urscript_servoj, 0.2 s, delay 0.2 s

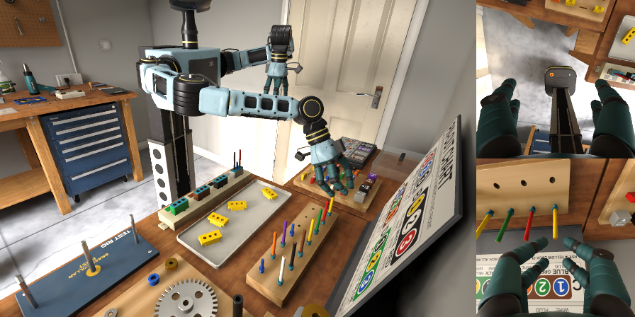R joints 86 30 -93 60 -118 61 144, 722 -249 127, 56 -14 -82, 25 97 0, 21, tips 19 -18 131, 19 18 131, -19 19 131, -19 -18 131. L joints 103 31 -81 106 -75 102 -13, 407 69 262, 0 0 -100, 0 -100 0, 112, tips 19 66 131, 19 -66 131, -19 -66 131, -19 66 131. Torso joints 747. Base. Camera 738 -850 482, -42 78 -46, 88 48 2
servoj([1.5087, 0.5177, -1.6208, 1.0533, -2.0663, 1.0650, 2.5145]) # right
rq_move(208) # right
set_thumb([0.019, -0.018, 0.131]) # right
set_index([0.019, 0.018, 0.131]) # right
set_middle([-0.019, 0.019, 0.131]) # right
set_ring([-0.019, -0.018, 0.131]) # right
servoj([1.7964, 0.5378, -1.4179, 1.8480, -1.3078, 1.7722, -0.2197]) # left
rq_move(0) # left
set_thumb([0.019, 0.066, 0.131]) # left
set_index([0.019, -0.066, 0.131]) # left
set_middle([-0.019, -0.066, 0.131]) # left
set_ring([-0.019, 0.066, 0.131]) # left
set_torso([0.747])
set_base([0.000, 0.000, 0.0000])

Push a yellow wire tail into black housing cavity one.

servoj([1.4714, 0.5098, -1.6303, 1.0400, -2.0891, 1.0283, 2.5327]) # right
set_ring([-0.019, -0.019, 0.131]) # right
set_base([0.000, 0.000, -0.0002])
